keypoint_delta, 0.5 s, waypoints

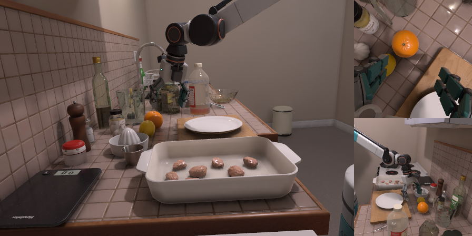R -48 184 927, -24 94 24, 91 13 39, 100. Camera 291, -2 25 97, 100 7 0

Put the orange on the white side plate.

R446548538503500501494500498
